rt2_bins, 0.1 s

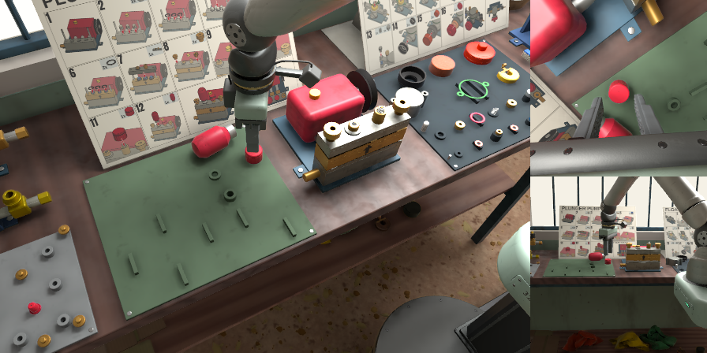R 370 -451 62, 0 0 -100, 50 87 0, 40. Camera 587 5 621, -28 -53 -80, -89 45 1

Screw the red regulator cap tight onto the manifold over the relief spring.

0 128 128 122 128 128 128 163
